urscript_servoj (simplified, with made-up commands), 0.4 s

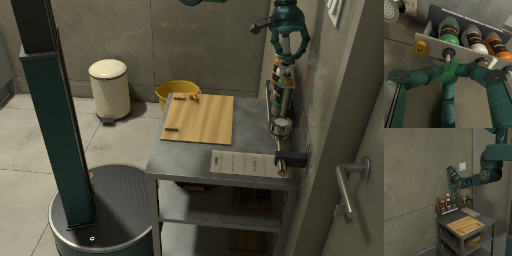R joints 31 61 53 -34 -100 -93, 593 -359 280, 27 -2 -96, 53 84 13, 21, tips 0 -19 151, 17 10 152, -16 9 151. Torso joints 736. Base. Camera 53 -1251 773, 21 77 -60, 97 -26 1
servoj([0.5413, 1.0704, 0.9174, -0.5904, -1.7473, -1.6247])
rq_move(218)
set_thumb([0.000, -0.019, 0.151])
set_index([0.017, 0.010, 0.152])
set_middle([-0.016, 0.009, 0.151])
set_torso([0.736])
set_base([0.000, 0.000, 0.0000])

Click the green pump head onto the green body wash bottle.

servoj([0.5546, 1.0480, 0.9201, -0.5599, -1.7315, -1.6066])
rq_move(244)
set_thumb([0.000, 0.000, 0.141])
set_index([-0.008, -0.006, 0.136])
set_middle([0.007, -0.004, 0.137])
